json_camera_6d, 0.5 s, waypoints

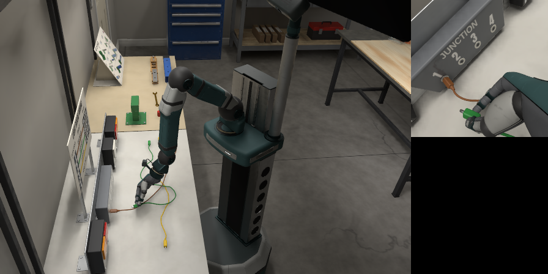R -289 285 1605, -24 89 -38, -54 20 82, 3, tips 16 34 125, 16 58 126, 7 45 63. Base. Camera 1256, 4 -81 -59
{"arm": {"position": [-0.289, 0.285, 1.605], "rotation": [-0.807, -0.404, -0.431, -0.539, 0.203, 0.817], "gripper": 0.003, "thumb": [0.016, 0.034, 0.125], "index": [0.016, 0.058, 0.126], "middle": [0.007, 0.045, 0.063]}, "base": [0.000, 0.000, 0.000]}

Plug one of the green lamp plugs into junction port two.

{"arm": {"position": [-0.327, 0.263, 1.644], "rotation": [-0.860, -0.504, -0.077, -0.244, 0.275, 0.930], "gripper": 0.000, "thumb": [0.017, 0.046, 0.121], "index": [0.018, 0.046, 0.122], "middle": [0.007, 0.045, 0.063]}, "base": [0.000, 0.000, 0.000]}
